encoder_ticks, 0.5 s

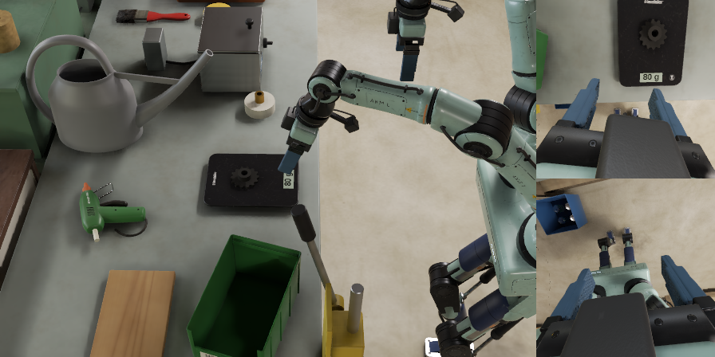R joints -28 3 10 79 -22 104 33, 275 -113 298, 0 0 -100, 0 -100 0, 94. L joints -30 34 -10 57 -19 71 10, 519 57 178, 33 -6 -94, -19 -98 0, 70. Torso joints 296. Camera 499 1141 1262, 4 -68 -73, -100 -4 -2
1728,2084,2166,2942,1801,3230,2423,94,1706,2431,1935,2700,1829,2850,2164,70,296

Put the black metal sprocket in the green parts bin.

1728,2084,2166,2942,1802,3230,2423,94,1736,2573,1959,2649,1823,2644,2133,70,296
